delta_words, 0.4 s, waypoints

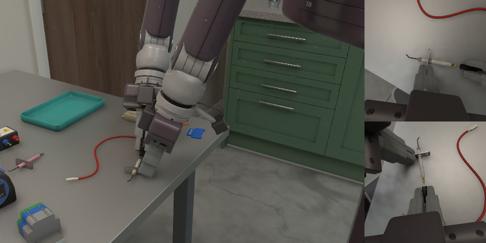R -67 388 673, -7 82 -57, -99 0 12, 9. L -52 390 592, -35 94 1, 12 4 99, 0. Camera 407, 1 44 90, 100 -3 0

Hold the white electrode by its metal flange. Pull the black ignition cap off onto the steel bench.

R right 2 up 4 away 16 tipaway 0 close 9 L near 1 tipaway 0 close 1
